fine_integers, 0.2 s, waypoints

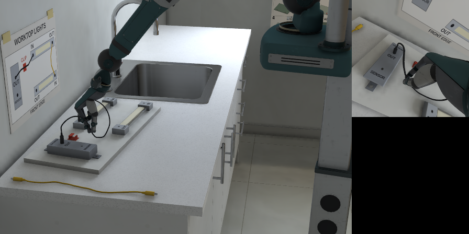R 675 231 74, -26 20 -94, 96 -7 -28, 0, tips 16 37 125, 17 51 126, 6 45 64. Base. Camera -142 1762 818, 30 -88 -38, -95 -32 0
67539,23116,7351,-20810,-18859,858,0,1556,3711,12476,1699,5100,12553,604,4483,6438,0,0,0

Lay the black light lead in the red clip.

70697,21163,7411,-20368,-21301,66,15,1554,4444,12273,1837,4146,12270,604,4439,6466,7,0,3
